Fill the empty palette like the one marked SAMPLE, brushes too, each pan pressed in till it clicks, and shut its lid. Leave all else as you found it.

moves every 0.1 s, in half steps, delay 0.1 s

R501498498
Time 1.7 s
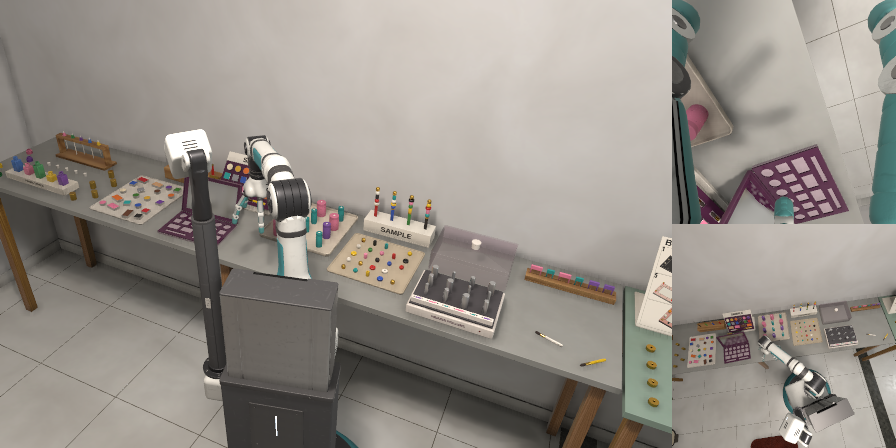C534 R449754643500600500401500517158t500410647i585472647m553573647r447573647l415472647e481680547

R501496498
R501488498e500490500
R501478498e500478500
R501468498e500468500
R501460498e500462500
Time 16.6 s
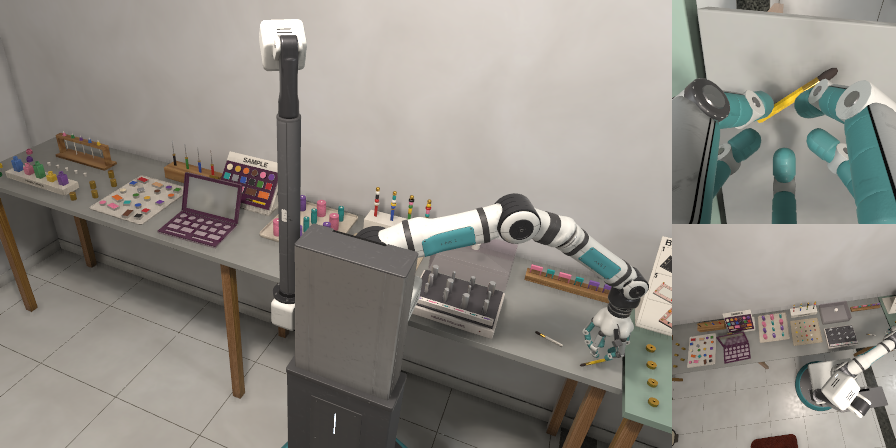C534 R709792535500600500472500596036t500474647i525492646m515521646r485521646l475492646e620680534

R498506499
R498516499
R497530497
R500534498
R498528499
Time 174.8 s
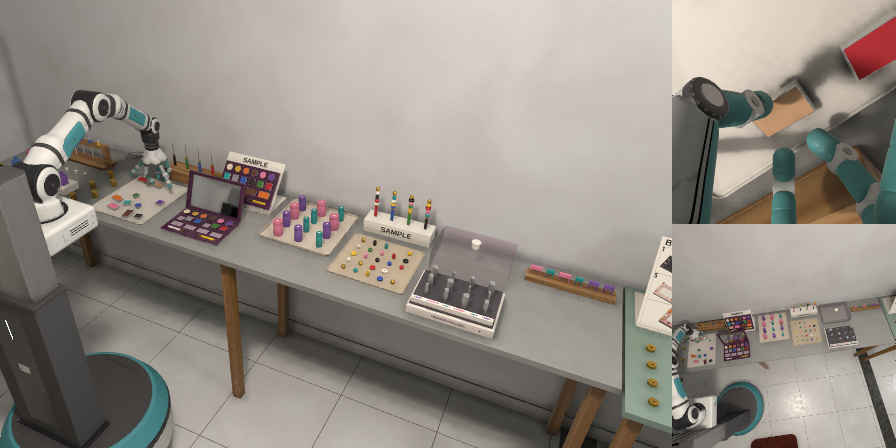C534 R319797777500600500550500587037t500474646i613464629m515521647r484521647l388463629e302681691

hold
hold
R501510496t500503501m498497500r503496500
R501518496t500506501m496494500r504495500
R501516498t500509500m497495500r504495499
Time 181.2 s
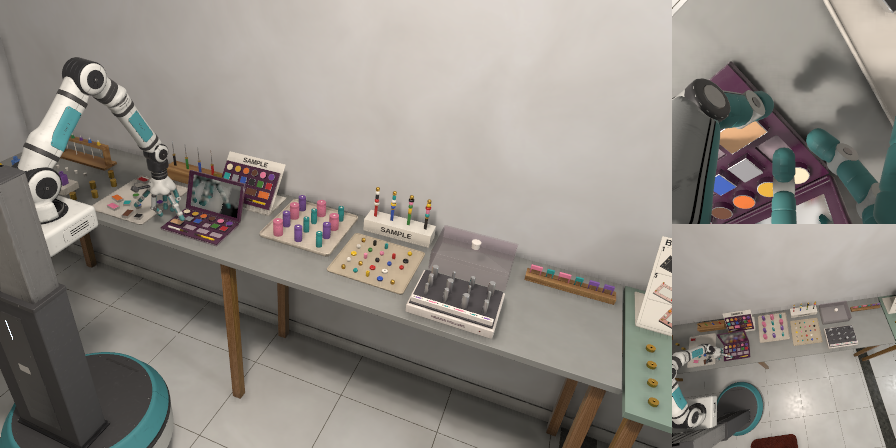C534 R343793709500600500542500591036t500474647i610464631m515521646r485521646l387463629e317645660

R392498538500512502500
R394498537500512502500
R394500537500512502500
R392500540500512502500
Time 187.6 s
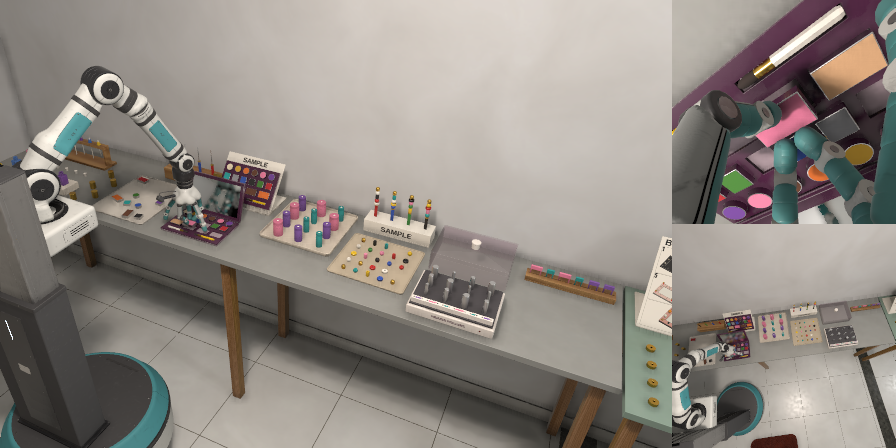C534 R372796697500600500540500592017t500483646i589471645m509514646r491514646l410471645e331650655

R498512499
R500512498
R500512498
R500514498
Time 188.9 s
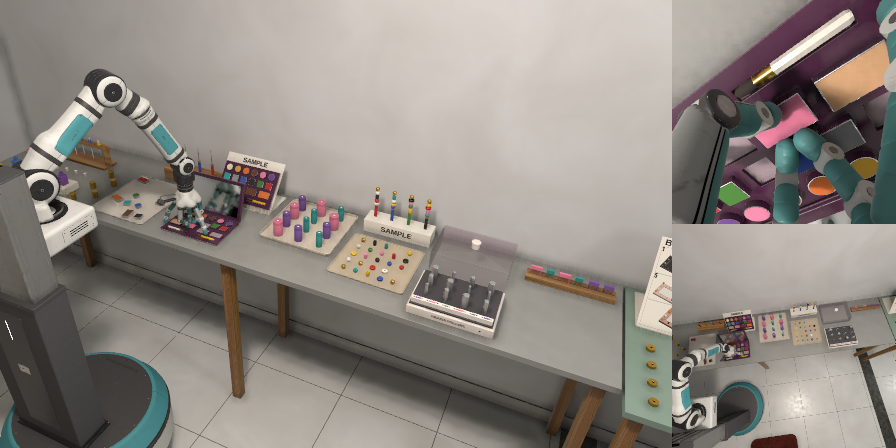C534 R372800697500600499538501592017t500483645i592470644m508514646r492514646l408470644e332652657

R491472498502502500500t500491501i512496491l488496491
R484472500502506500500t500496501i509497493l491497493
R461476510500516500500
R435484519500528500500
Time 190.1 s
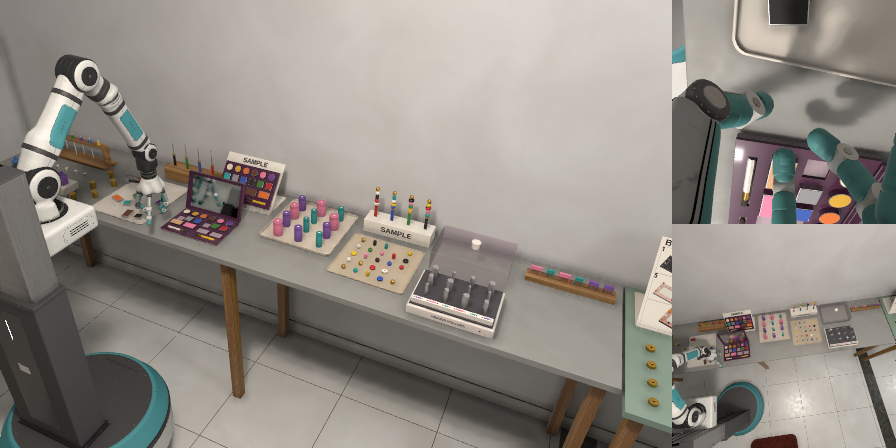C534 R334793708500600499593500536037t500474647i613463629m516521647r484521647l388464630e311643661

R407498526500560502500
R407500524500554502500
R422508520500542502500
R444516514500528502500
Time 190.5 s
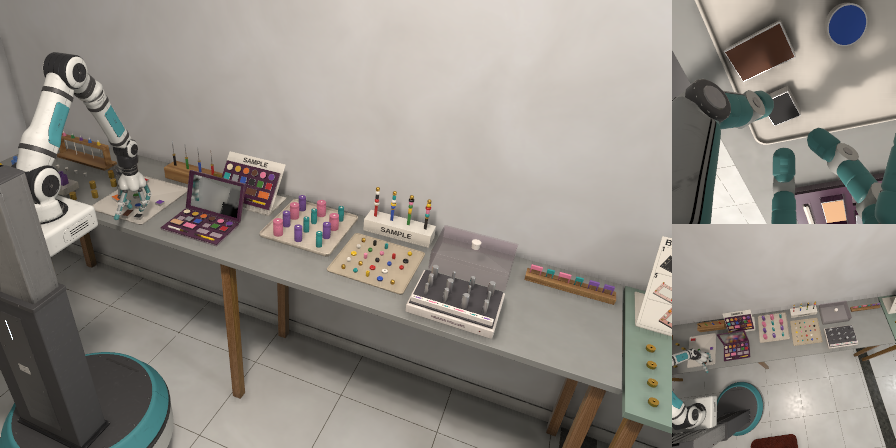C534 R314793714500600500600500492037t500474647i613463629m516521647r484521647l388464630e300642664

R469518508500514500500
R486516502
R496510499
hold
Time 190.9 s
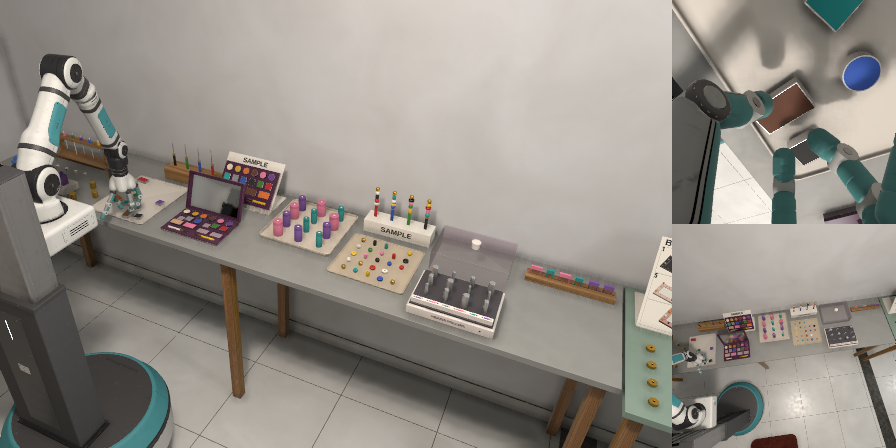C534 R306797716501600499598499479037t500474647i613463629m516521647r484521647l388464630e296645668

hold
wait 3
R503498497
hold
hold
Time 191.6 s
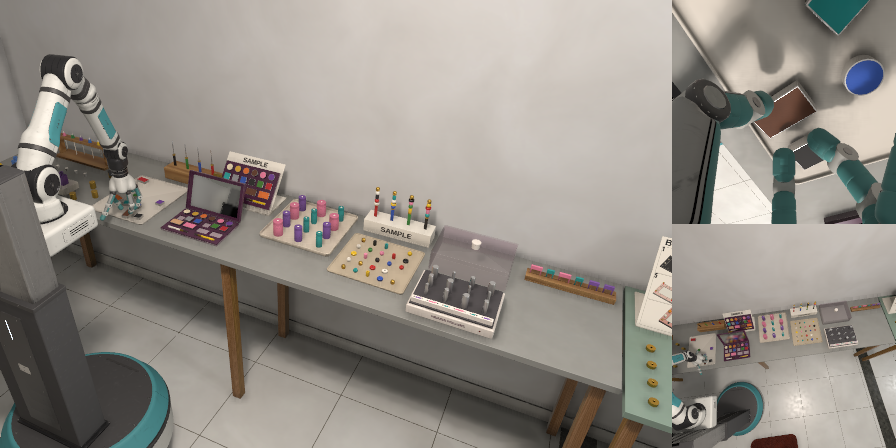C534 R306797716500600500598500479037t500474647i613463629m516521647r484521647l388464630e297645668

hold
R501508498500502502500t500504500m497496500r502497500
R501518498t500506500m496495500r505494500
R502516500500502500500r503495500
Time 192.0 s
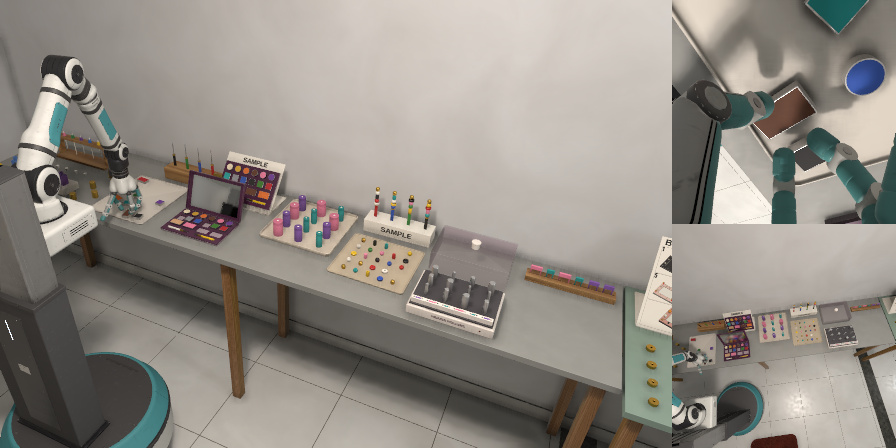C534 R306800716500600500598500478031t500477647i613463629m514519647r486519647l388464630e297647670

R502508500t500506499m496495499r504495499
Rm498497499
Rt500504498i499500501m498497498r503497498
Rt500506497i496501504m497495497r503495497l502501502
Rt500506497i494502505r503495497l505502504
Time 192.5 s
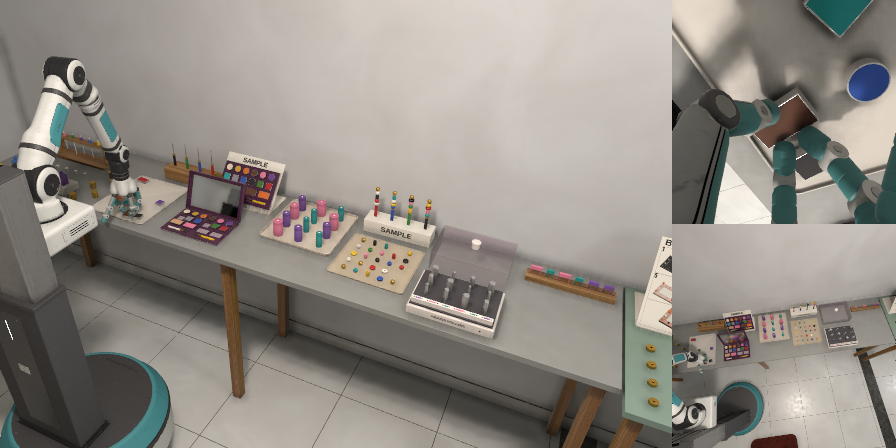C534 R306801716500600500597500478021t500482646i613463629m511515646r489515646l388464630e297647670

Rt500506497i493502506m497495497r503494497l507502506
Rt500507497i494502505m497494497r503494497l507502505
R501492498i494502505m497494497r503494497l506502505
R503482497i494502505l506502505
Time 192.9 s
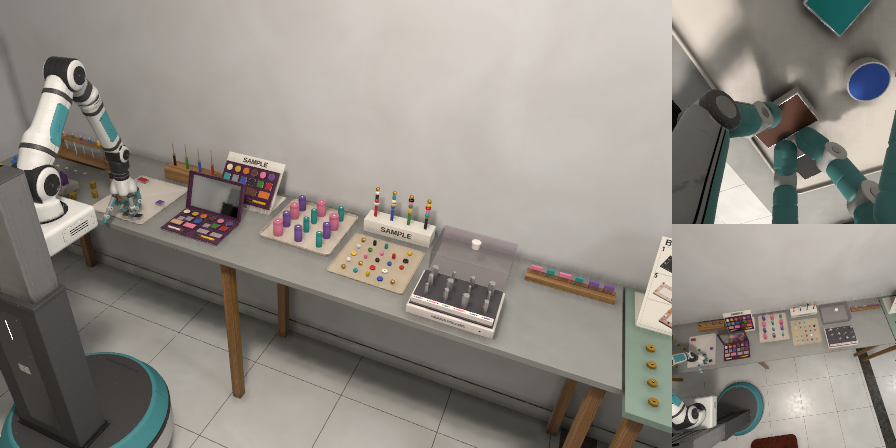C534 R306800716500600500597500478018t500483646i605466636m509515645r491515646l396466636e297647670

R513466495502492500500i494502504l506502504
R528458489502484500500i497501502l503501502
R559468479500472500500
R590486471498462500500l503501502
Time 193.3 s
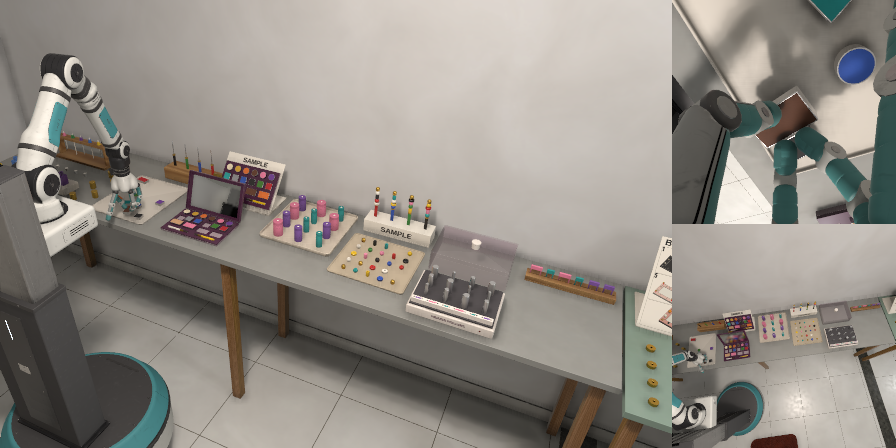C534 R311794715500600501599500486018t500483646i597468642m509514645r491514645l401468640e300643664

R607496467500450500500
R610498464500442500500
R609498464500438498500
R607498465500438498500
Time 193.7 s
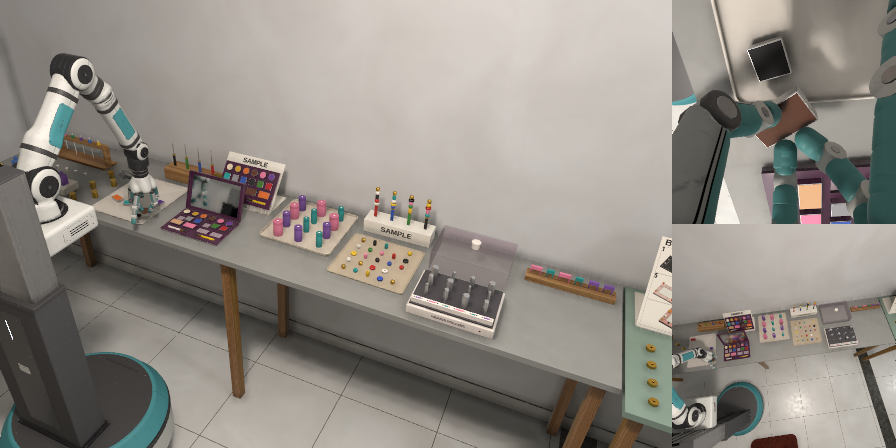C534 R333793708499600500597501524018t500483646i597468642m509514645r491514645l404469642e312643660

R605498465500436498500
R605498465500436500500
R609498466500438500500
R611498466500440498500
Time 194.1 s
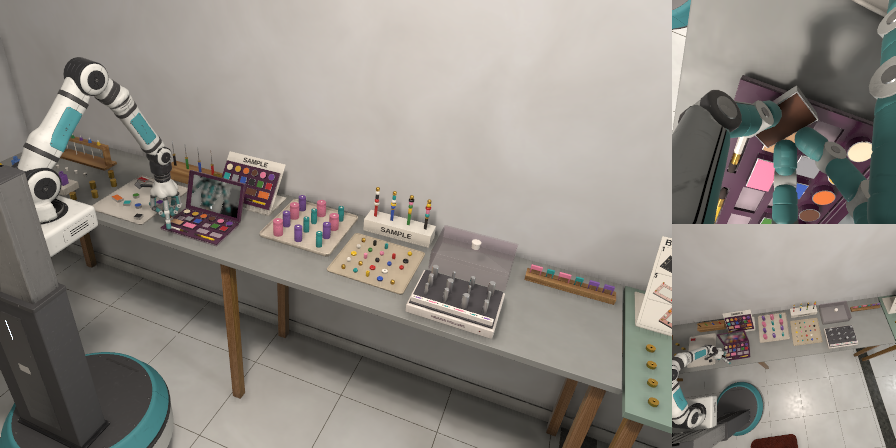C534 R356793701499600500575501566018t500483646i597468642m509514645r491514645l404469642e324645656

R609500464500446498500
R601500466500454498500
R581504471500466498500
R561508480500478498500
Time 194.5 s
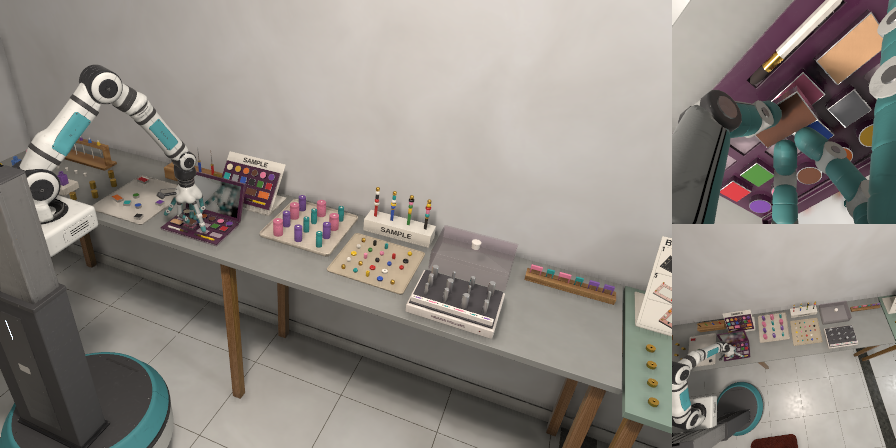C534 R376793694499600500549500587018t500483646i597468642m509514645r491514645l404469642e332649652

R536512487
R519510493
R505506497
hold
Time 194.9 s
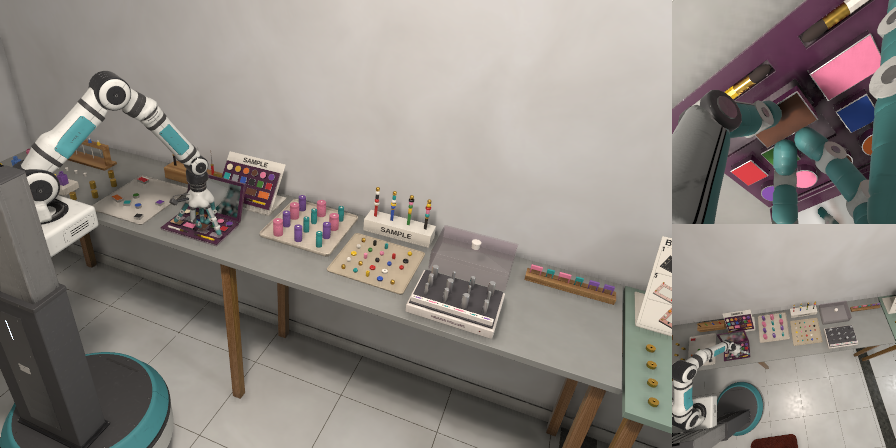C534 R386796691500600500540501592018t500483646i597468642m509514645r491514645l404469642e338653651

hold
hold
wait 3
R498498500
hold
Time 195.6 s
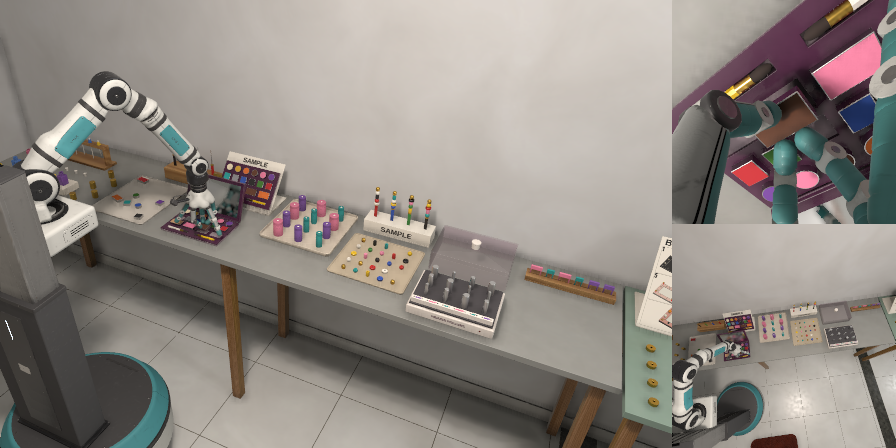C534 R386796691500600500540500592018t500483646i597468642m509514645r491514645l404469642e338653652

hold
hold
R500506498
R499512496
R499512496
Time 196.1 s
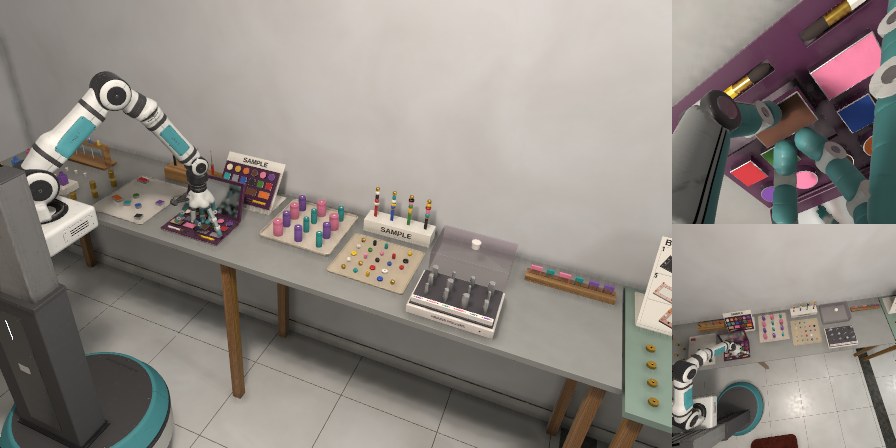C534 R386796691500600500540500592018t500483646i597468642m509514645r491514645l404469642e338653652

R498510499
R498512499502500500500
R500514500
R500518498
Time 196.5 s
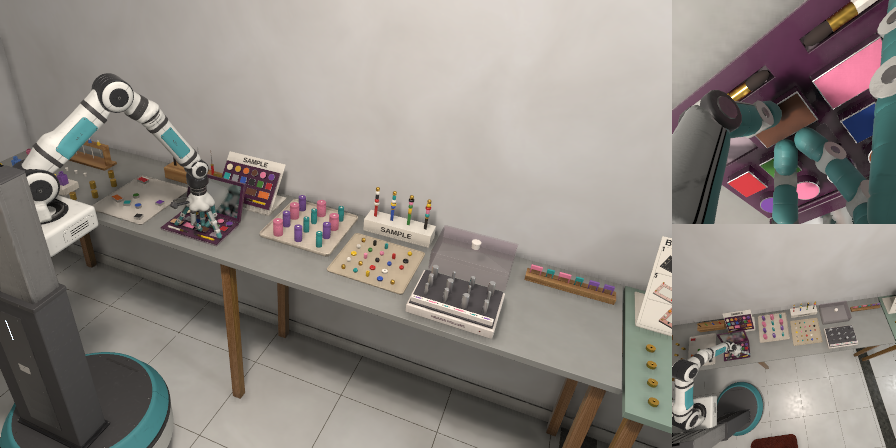C534 R386799691500600500540500592018t500483646i597468642m509514646r491514645l404469642e339655653

R500522498
R500522500
hold
hold
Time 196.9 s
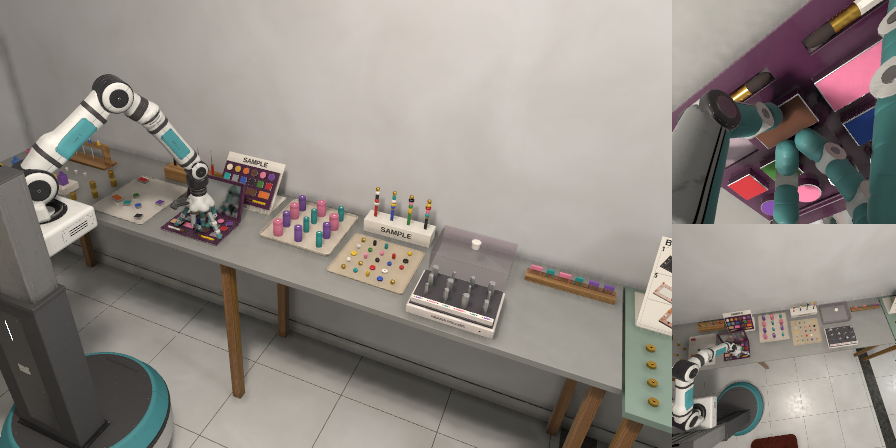C534 R386800691500600500540500592018t500484645i597468642m508515646r492515646l404469642e339655653

R498510499t500505498i504499497m499495498r501494498l499500499
R498498499t500499499i508498494m502499499r498499499l492498494
R500490498t500492501i513496490m506504500r494504500l490497493
R498480499t500490502m507506501r493506501l485495488
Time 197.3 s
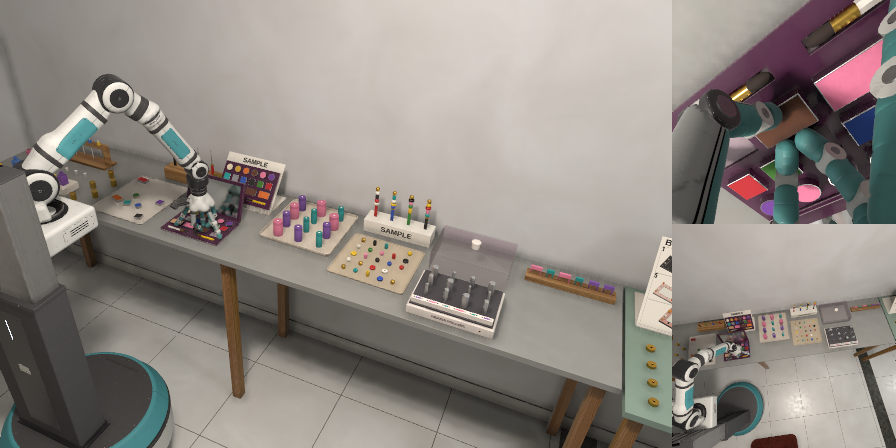C534 R386800691500600500540500592019t500483645i598468641m509515645r491515645l401468640e339655653

R492470500t500491502l488496491
R483468506t500496501i504498496
R461476518500504500500i504499497
R438486532500506500500i504499496
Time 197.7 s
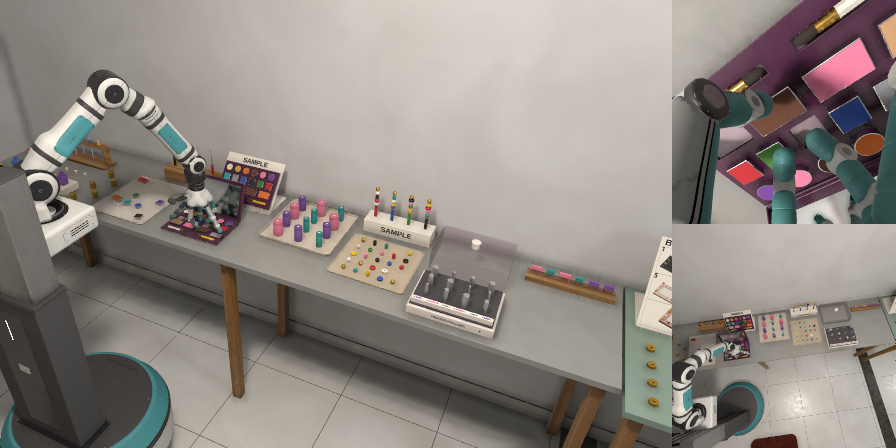C534 R383794692500600500540500591036t500474647i607465634m515521647r485521647l388464630e336651651

R411492547500510500500i506498495
R395496558500512500500i506498494
R385498560500516500500i504499496
R385498560500518502500i504499496
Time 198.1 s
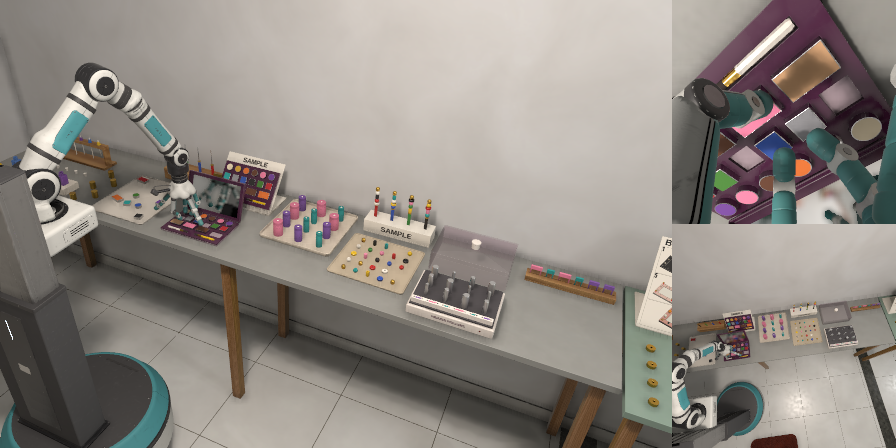C534 R364793703501600500548500588036t500474647i610464632m515521647r485521647l388464630e327648656

R387498560500518502500i502499498
R387500560500518502500
R387500560502520501500
R389498559502520501500i504499496
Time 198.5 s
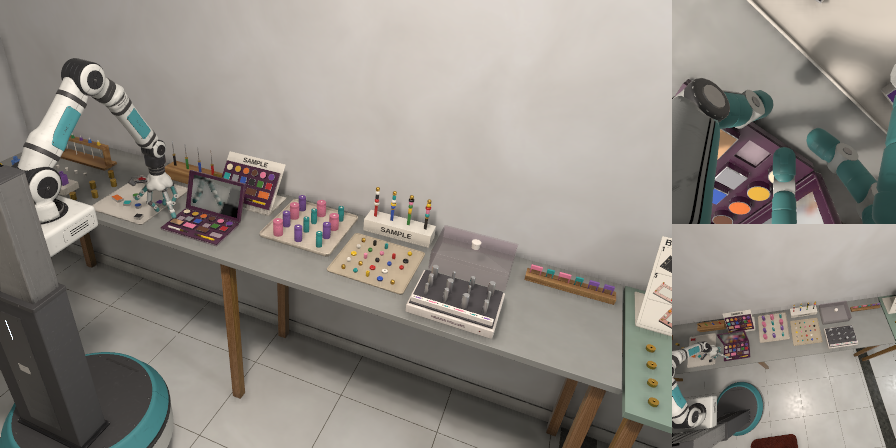C534 R339793717500600500560500580036t500474647i610464632m515521647r485521647l388464631e314647664

R389498559500518502500
R387498560500518502500
R387498560500518502500
R389498559500518502500
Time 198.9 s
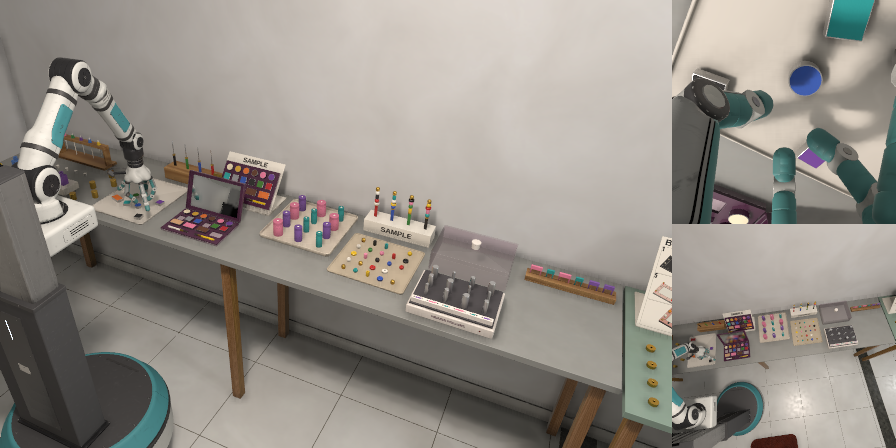C534 R311793732500600500572500570036t500474647i610464632m515521647r485521647l389464631e298649672

R395498558500514502500i503499497
R404500551502512501500
R424508540502508501500i504499496
R443516529500506502500
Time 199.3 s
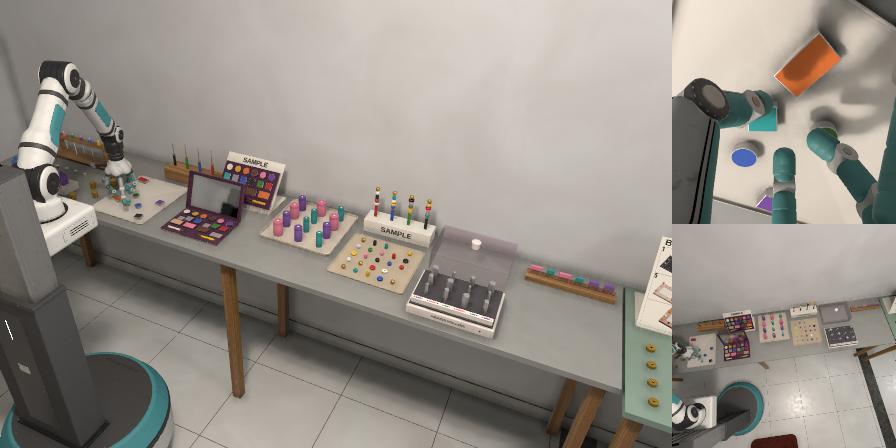C534 R290794744500600500578500563036t500474647i611464631m515521647r485521647l389464631e288654677

R469518516
R487516505
hold
R501500498502500500500
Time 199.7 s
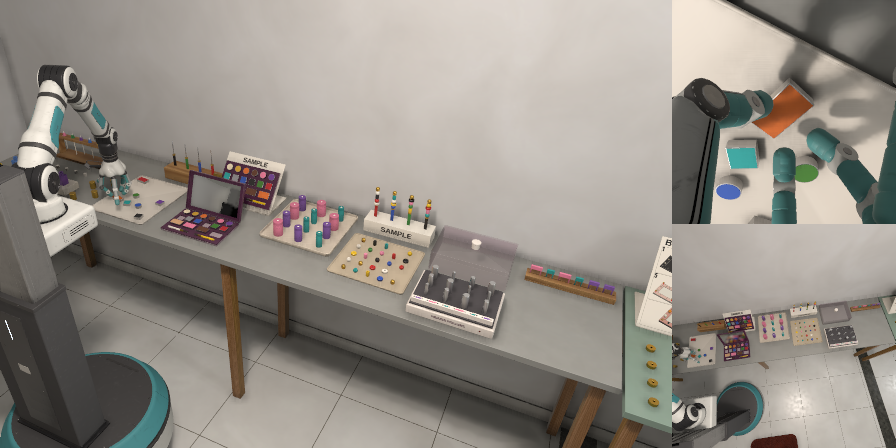C534 R286797746500600499579501562036t500474647i611464631m515521647r485521647l389464631e286657680

R501498498
hold
R501500498t500502500i502499498m499499500r501498500
R501508498500498500500t500506500m497496500r503496500
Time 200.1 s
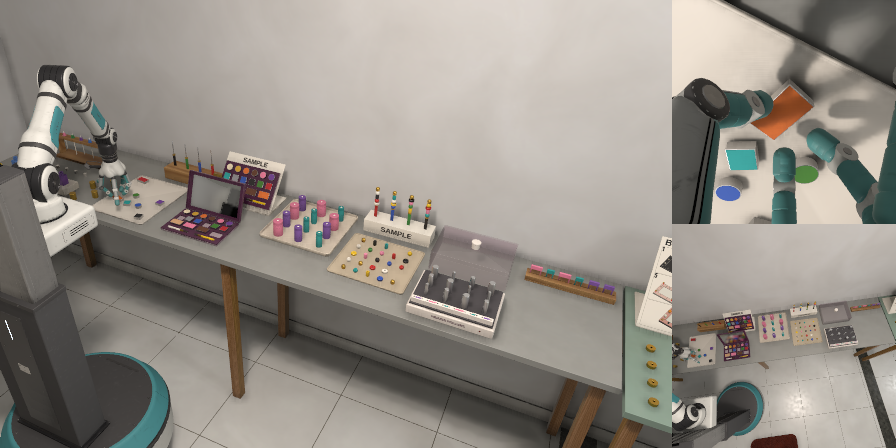C534 R286797746500600500579500562036t500474647i611464631m515521647r485521647l389464631e286657680

R501516498t500509500m495493500r503495500
R502516500t500506500m497496500r503496500
R501510498t500506500m497495500r503495500
Rt500502500m499498500r502497500
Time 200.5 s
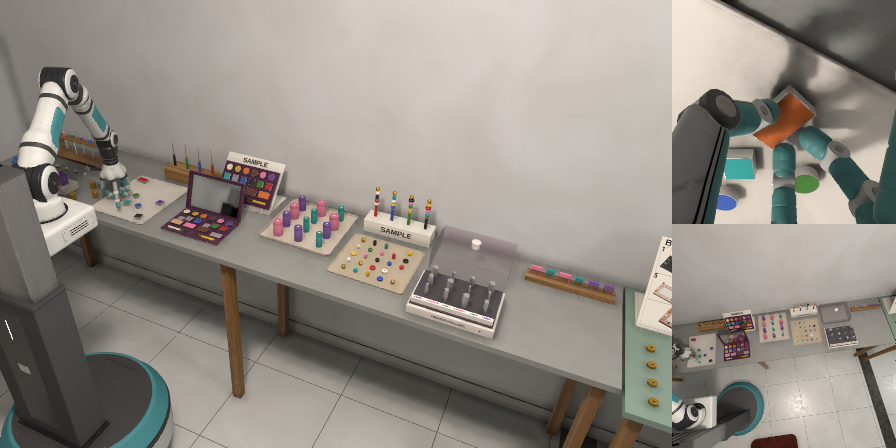C534 R286800747500600500578500562024t500482647i612464630m512516647r488517647l389464631e286659681

Rt500504498i500500499m498497498r502497498l499500499
Rt500506496i498500502m497496497r503494496l502501502
Rt500508495i495502505m496495496r504493495l505502505
Ri494502505l507502506
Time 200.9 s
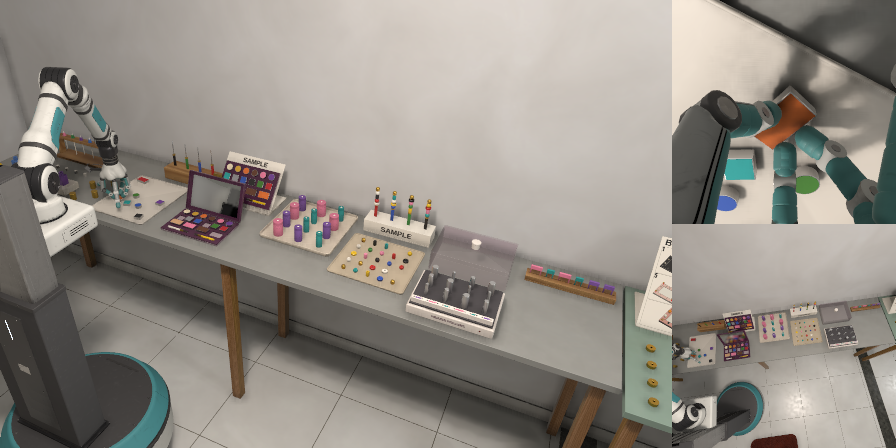C534 R286801746500600500578500562020t500483646i609465633m510513646r489517647l390465632e286659681

R501500498i493502506l508502506
R501492498i495502504l506502505
R505482495i497501502l505501503
R514466490i498501502l505501503
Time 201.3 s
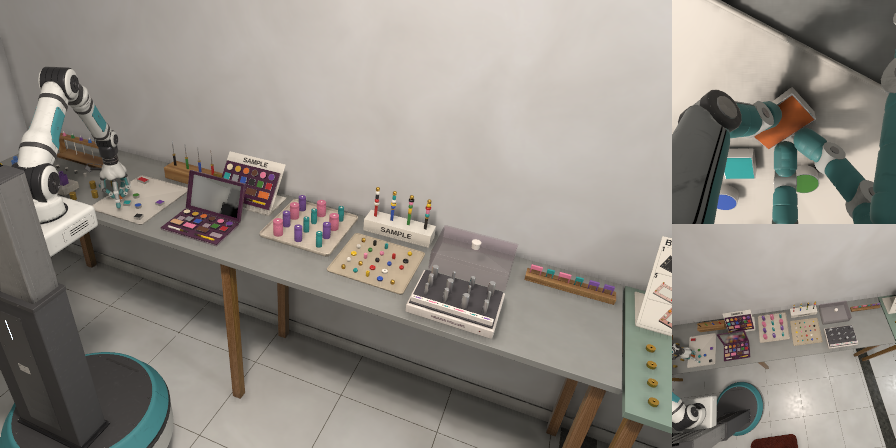C534 R286800747500600500578500562018t500483646i602467638m508514645r490516646l398467638e286659681

R530458482
R558468469i498500501l505502503
R585484454i499500501l505502503
R602494445
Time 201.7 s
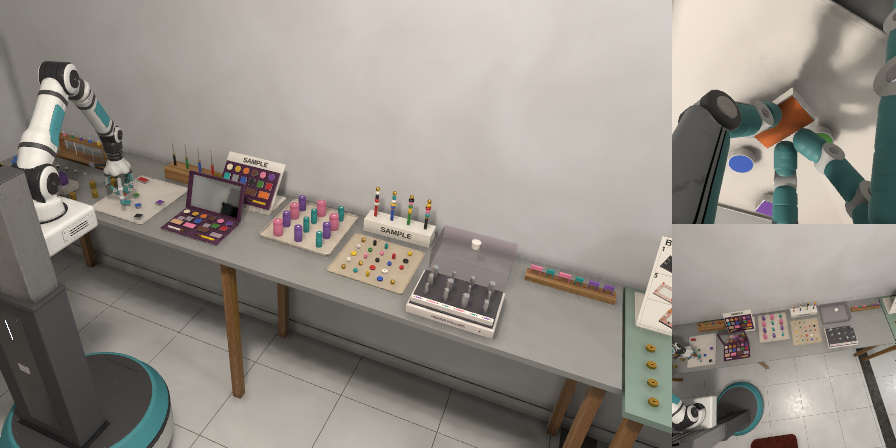C534 R295793742500600500578500562018t500483646i598468641m507514645r490515646l403468641e289653676

R607498442l504501502
R608498439
R608498439
R608498439500498500500l503501501
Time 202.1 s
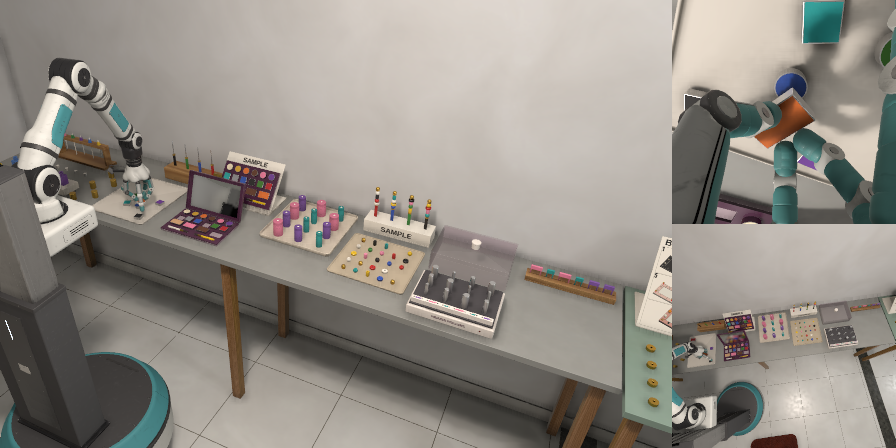C534 R318793729500600500578500562018t500483646i599468640m507514645r490515646l407470644e301649671

R609498441500494498500
R609498441500486498500
R609498441500480498500
R608500439500478498500
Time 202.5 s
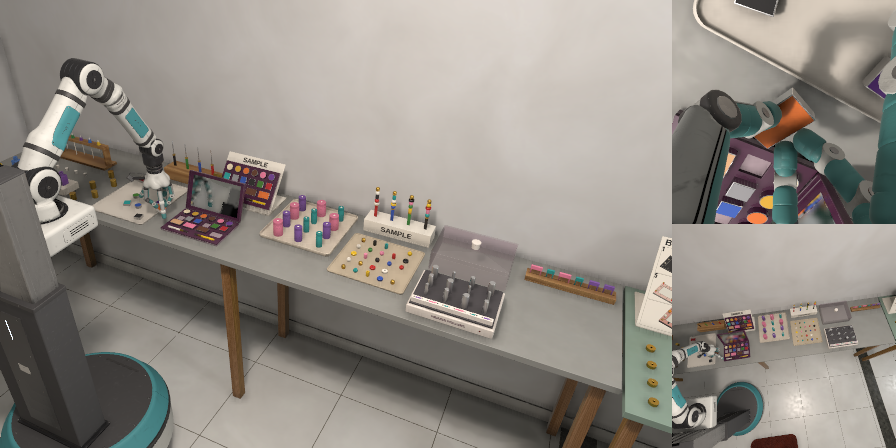C534 R342793717500600500573500568018t500483646i600468640m507514645r490515646l410470645e313647665

R608500439500476500500
R609498441500474500500
R609498441500472498500
R607498442500472498500
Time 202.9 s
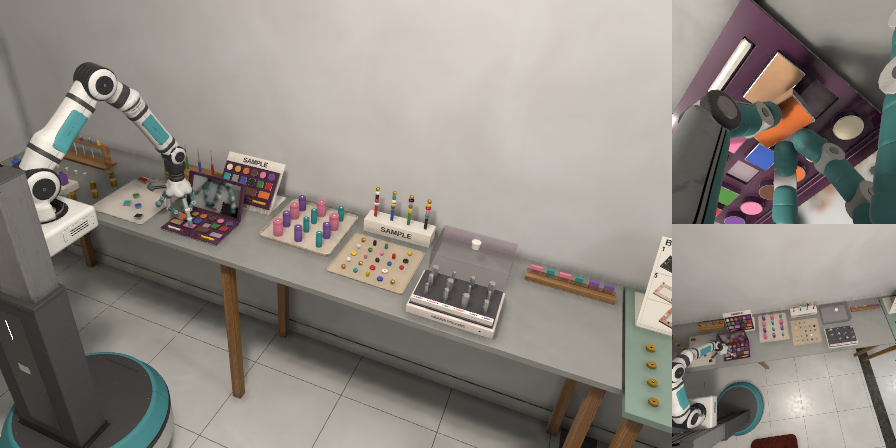C534 R365793704499600501560500580018t500483646i600468640m507514645r490515646l410470645e325648658

R607498444500474498500
R602500445500478498500
R594500447500482498500
R577504456500488498500
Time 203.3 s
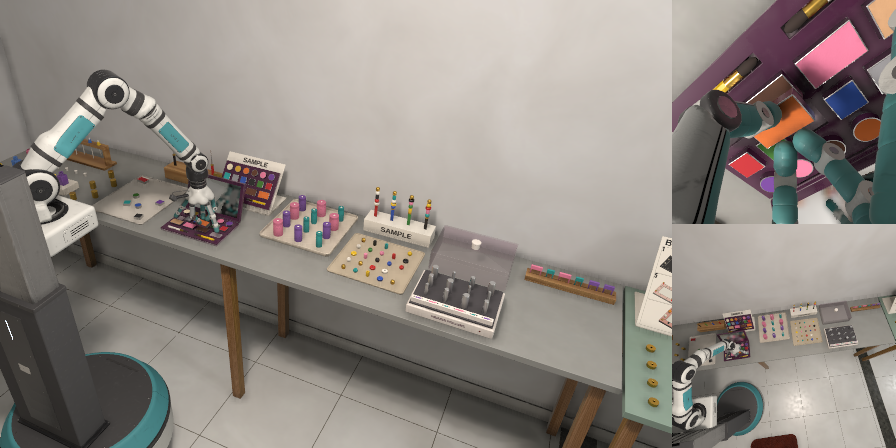C534 R391793691500600501543500591018t500483646i600468640m507514645r490515646l410470645e339652650

R558508467500492498500
R534512481
R518510489
hold
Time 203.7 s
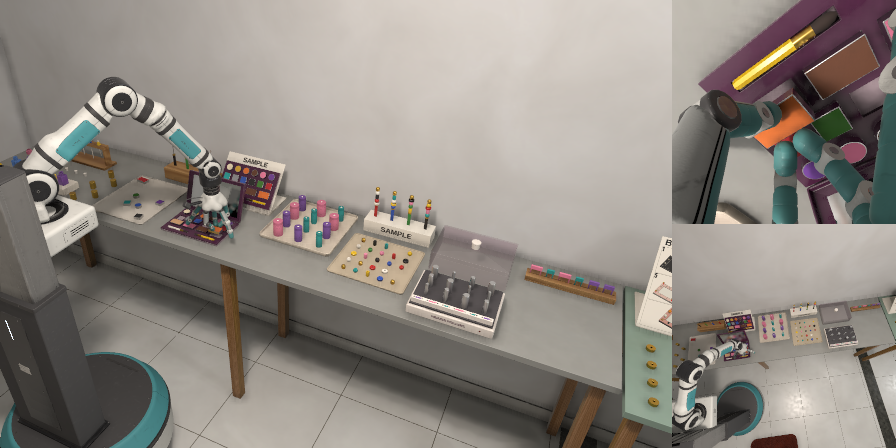C534 R399795686500600501539500592018t500483646i600468640m507514645r490515646l410470645e343656648

R500500498
hold
hold
R496506499500506500500
R496512499500510500500
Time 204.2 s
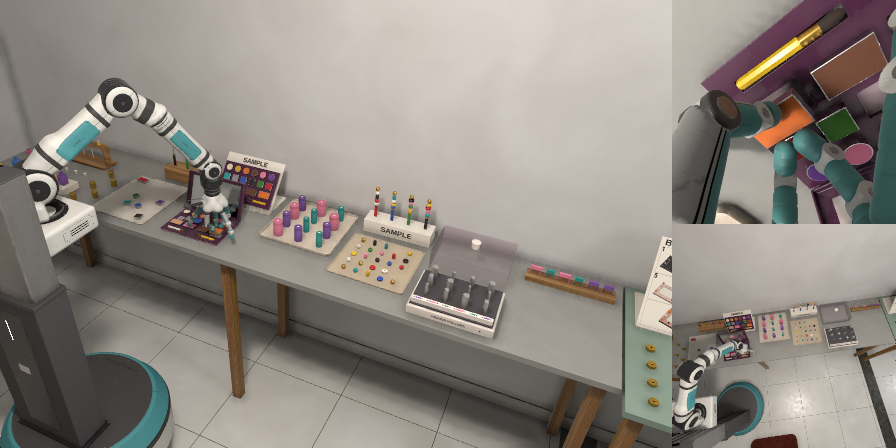C534 R400796685500600500539500592018t500483646i600468640m507514645r490515646l410470645e344656648

R496512499500508500500
R498510500
R498512499
R500514498
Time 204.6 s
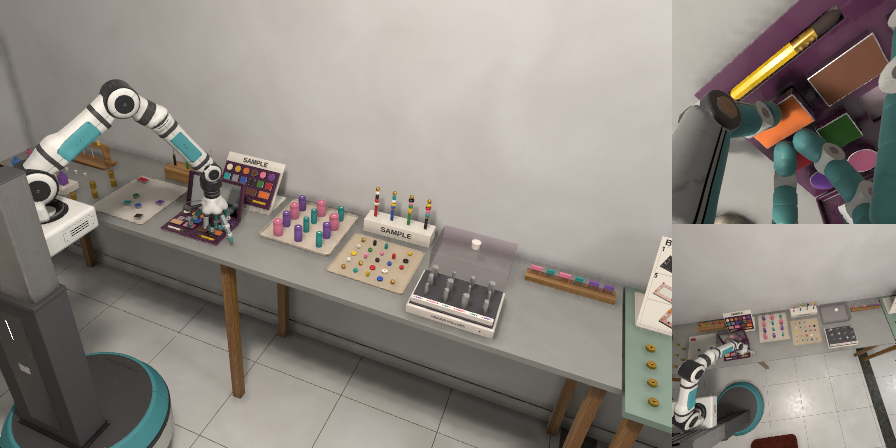C534 R399799686500600500544500590018t500483646i600468640m507514645r491515645l410470645e345658649

R500518498
R500524498
R500524500
hold
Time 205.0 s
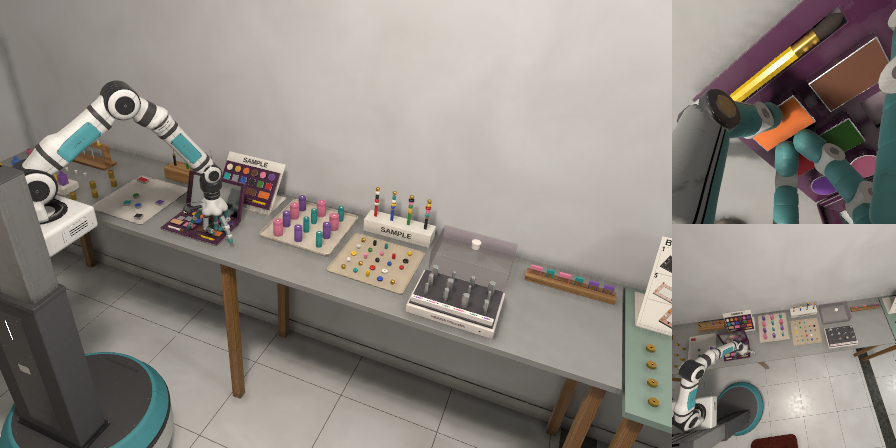C534 R399800685500600500544500590018t500484645i600468640m507515645r491516646l410470645e345659649

hold
R500510500t500505498i501500499m500495498r501495498l498500499
R500498498t500499500i506498495m503499500r498499499l490497494
R500490498t500492502i507498495m507504501r494504501l480494487
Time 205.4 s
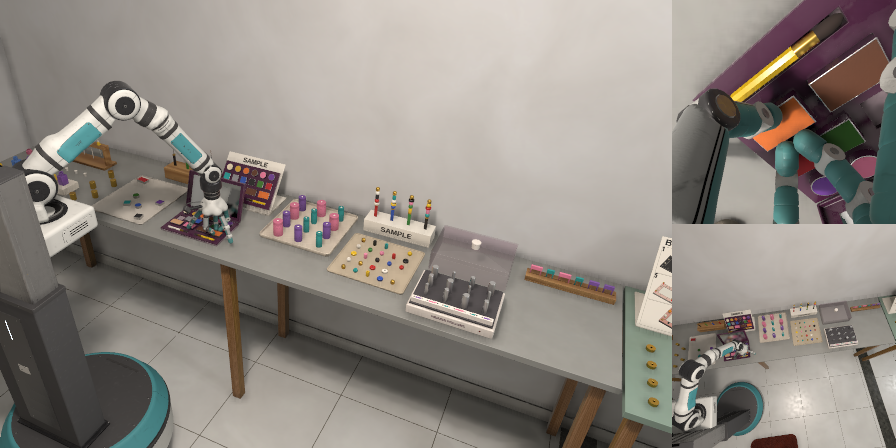C534 R399800685500600499544501590018t500484645i600468640m507515645r491516646l409470644e345659649

R498480499t500490502i509497493m508506501r493505501l483495489
R492472500t500491502i509497492r494506502l488496491
R483468504i506498495r497503501l493498494
R461474518500502500500l495498496
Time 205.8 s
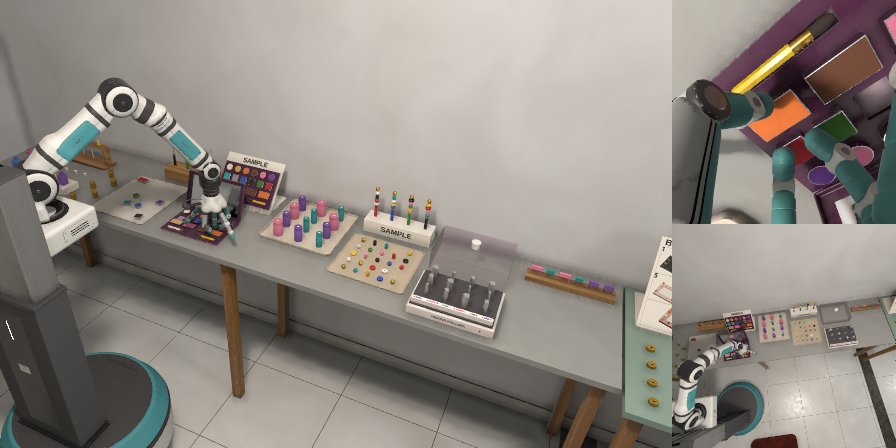C534 R398795686500600500544500590036t500474647i609465633m515520646r484521647l391465632e343655648

R436484531500504500500i504499496
R410492544500506500500
R392496552500506500500
R384498556500508500500
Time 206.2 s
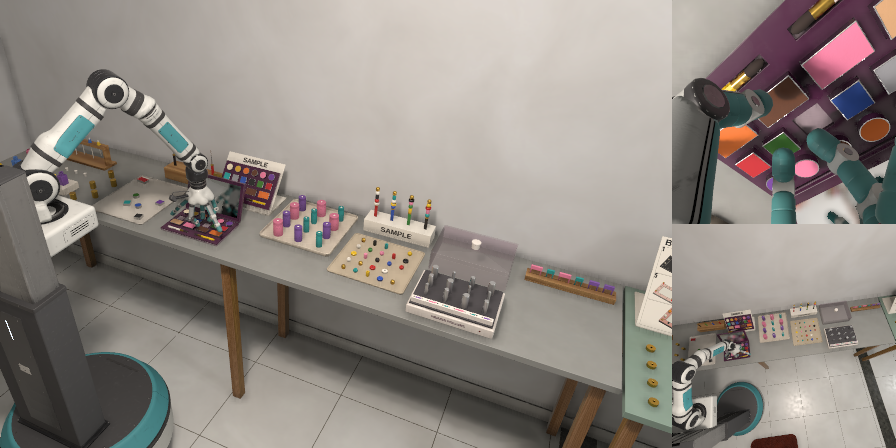C534 R383793694500600500547500588037t500473647i612464629m515521646r484521647l387463629e336651651

R384498556500510502500
R386500554500510502500
R386498554500510502500
R386498554500510502500
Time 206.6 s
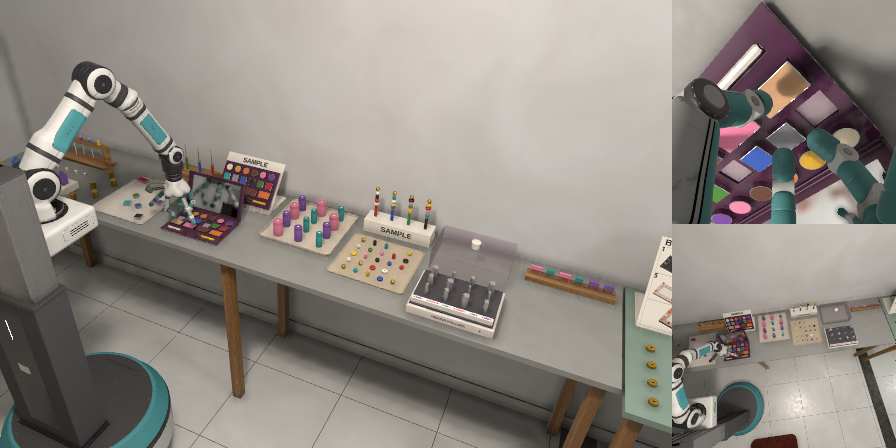C534 R358793706500600500553500585037t500473647i613464629m515521646r484521647l387463629e324647658

R386498556502510501500
R386498556502510500500
R386498556500508502500
R386500556500508502500
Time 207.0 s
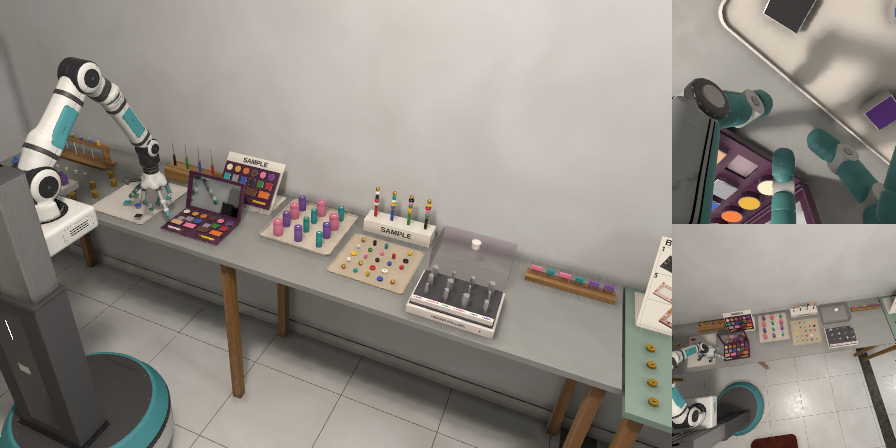C534 R333793719501600500560500580037t500473647i613464629m515521646r484521647l387463629e311646665

R388500555500508502500
R393498552500508502500
R401500548500506502500
R421508537502504501500
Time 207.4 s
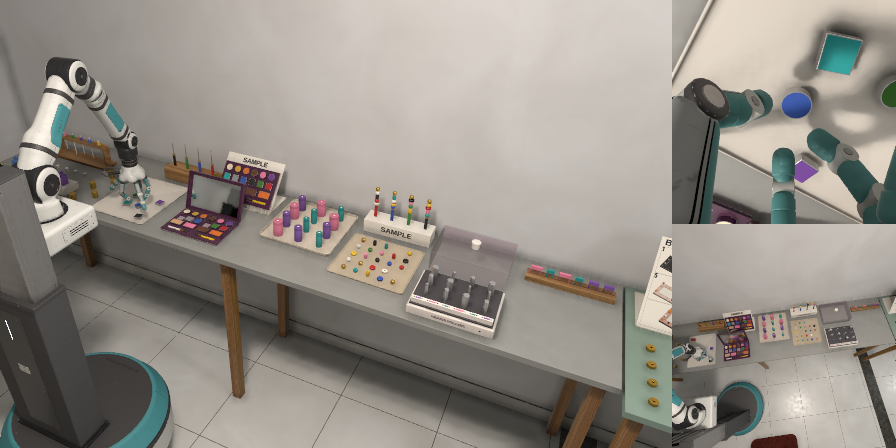C534 R309793731500600499564500577037t500473647i613464629m515521646r484521647l387463629e299648671

R443514527
R469518514500502502500
R489516505
R498510499
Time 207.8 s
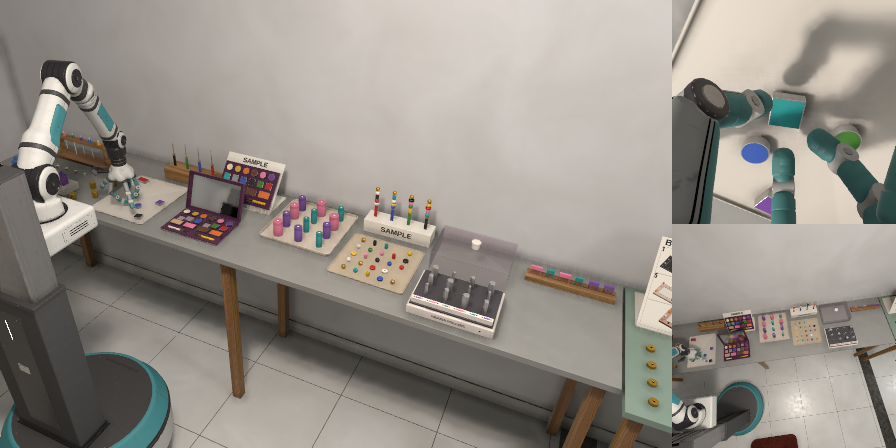C534 R298797736500600500566500575037t500473647i613464629m515521646r484521647l387463629e292652675

hold
hold
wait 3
R503498497
R505498497
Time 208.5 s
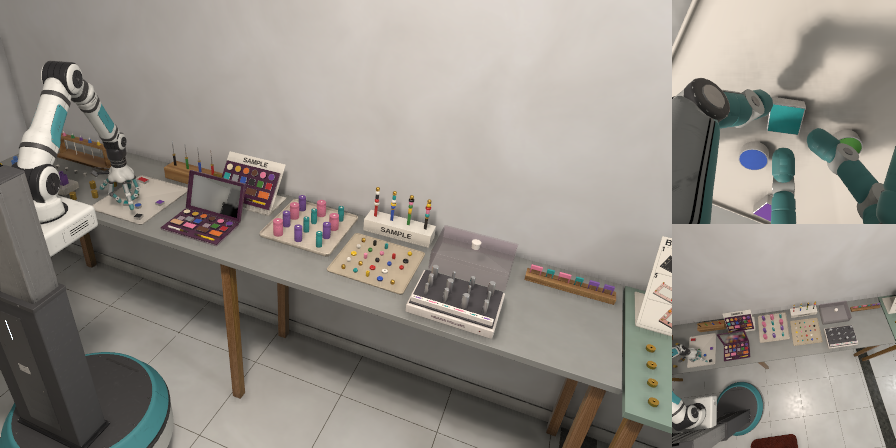C534 R298797736500600500566500575037t500473647i613464629m515521646r484521647l387463629e292653676

hold
hold
hold
R500508498t500505500m498498501r503497500
R500518498t500508500m496495501r505494500
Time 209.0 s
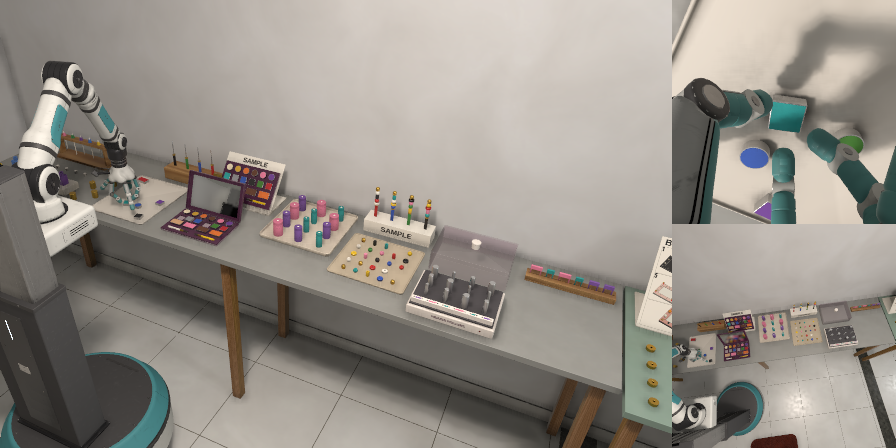C534 R298797736500600500566500575037t500473647i613464629m515521646r484521647l387463629e292653676

R500516498t500506499m494492500
R500508498t500506499m496495499
Rm498497499r502497499
R501500498t500504498i499500501m498497498r502497498l501500501
